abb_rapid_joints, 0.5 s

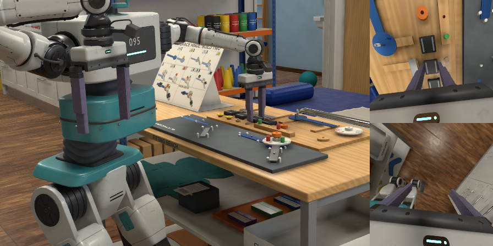R joints -10 111 33 129 -61 93 -132, 303 -319 239, 0 0 -100, 0 -100 0, 128. L joints 91 116 -104 101 87 -78 -39, 209 622 29, 0 0 -100, -41 -91 0, 43. Torso joints 335. Base. Camera 1107 -1222 522, -53 81 -24, 84 54 -4
T_ROB_R: MoveAbsJ [-10.4,110.5,32.7,129.0,-61.0,92.9,-132.4], vmax, fine, tool0;
T_ROB_R: g_MoveTo 128.0;
T_ROB_L: MoveAbsJ [91.0,116.1,-103.5,101.1,86.9,-77.9,-38.7], vmax, fine, tool0;
T_ROB_L: g_MoveTo 43.3;
Set_torso [334.7];
Set_base [0.0,0.0,0.0];

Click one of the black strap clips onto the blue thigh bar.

T_ROB_L: MoveAbsJ [90.5,117.1,-97.1,102.6,88.2,-83.8,-38.6], vmax, fine, tool0;
T_ROB_L: g_MoveTo 33.3;
